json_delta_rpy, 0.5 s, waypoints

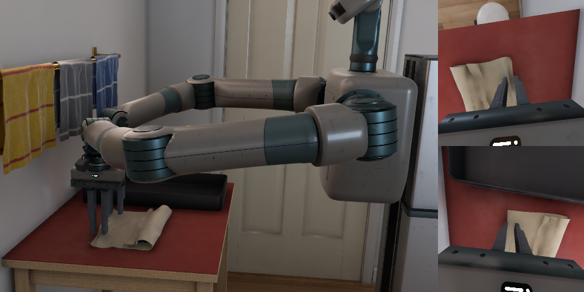R 702 -91 23, 0 0 -100, -100 -3 0, 19. L 699 56 24, 1 0 -100, 100 3 1, 19. Base. Camera 272 1220 539, 10 -97 -23, -99 -11 3

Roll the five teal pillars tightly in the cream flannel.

{"right": {"position": {"x": -2.6, "y": 0.0, "z": -10.8}}, "left": {"position": {"x": -4.5, "y": 0.1, "z": -11.2}}, "base": {"forward": -0.1, "left": 0.0, "turn_left": 0.0}}
